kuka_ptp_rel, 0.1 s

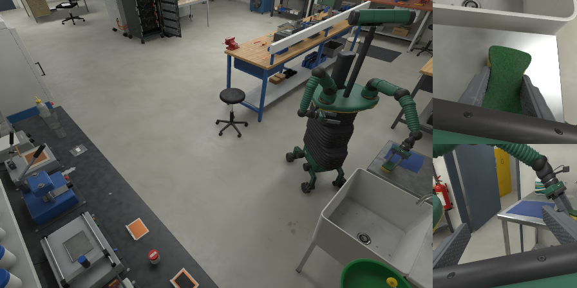R joints 65 41 5 126 48 91 5, 317 -246 193, 34 93 -9, 93 -33 12, 110. L joints -5 68 2 56 41 45 93, 702 0 25, 25 -52 -82, -91 -42 0, 45. Torso joints 659. Base. Camera 1653 -1377 1328, -73 11 -68, 16 99 -1

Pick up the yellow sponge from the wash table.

L: GRIP(42.2)
